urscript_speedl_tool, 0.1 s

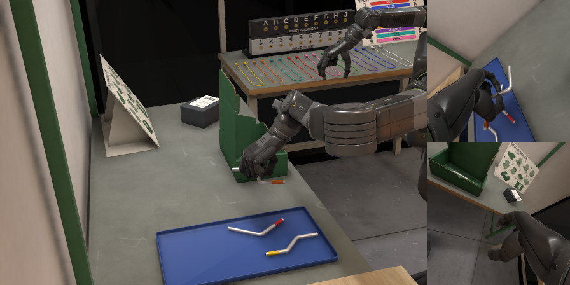R 405 596 1719, 0 100 0, -100 0 6, 60, tips 15 9 124, 23 84 125, 7 84 125, -10 40 66, -21 39 60. L 77 671 1134, -1 100 0, 97 1 24, 0, tips 17 -36 106, 21 -55 108, 7 -45 62, -10 -43 56, -22 -42 51. Base. Camera 1646, -3 44 90, 100 6 0

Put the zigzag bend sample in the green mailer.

speedl(in_tool([0.000, 0.000, 0.000, 0.00, 0.00, 0.00]), a=5) # right
rq_move(95) # right
set_thumb([0.000, 0.000, 0.000]) # right
set_index([0.000, 0.000, 0.000]) # right
set_middle([0.000, 0.000, 0.000]) # right
set_ring([0.000, 0.000, 0.000]) # right
set_little([0.000, 0.000, 0.000]) # right
speedl(in_tool([0.148, 0.120, 0.000, -0.01, 0.01, 0.68]), a=5) # left
rq_move(255) # left
set_thumb([0.000, 0.000, 0.000]) # left
set_index([0.000, 0.000, 0.000]) # left
set_middle([0.000, 0.000, 0.000]) # left
set_ring([0.000, 0.000, 0.000]) # left
set_little([0.000, 0.000, 0.000]) # left
set_base([0.000, 0.000, 0.00])
